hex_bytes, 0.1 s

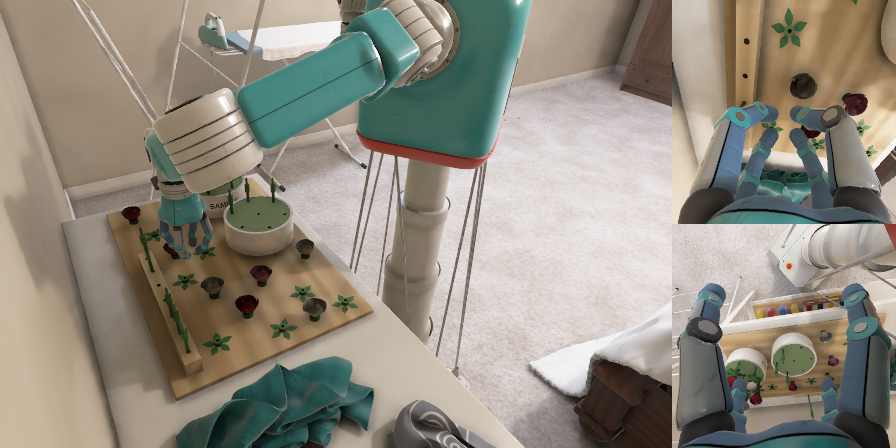R 47 379 1070, 0 100 -1, -37 -1 -93, 126, tips 0 -73 123, 72 0 123, 0 72 123, -72 0 123. L -262 562 701, 1 100 0, 3 0 100, 21, tips 0 17 123, 17 0 123, 0 -17 123, -17 0 123. Base. Camera 723, 2 58 82, 100 -4 0

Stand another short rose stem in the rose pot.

8008008008008008000008008008008008008008008008008008008008597178397F780A80FD52800800800800800800800800800800800800800800800
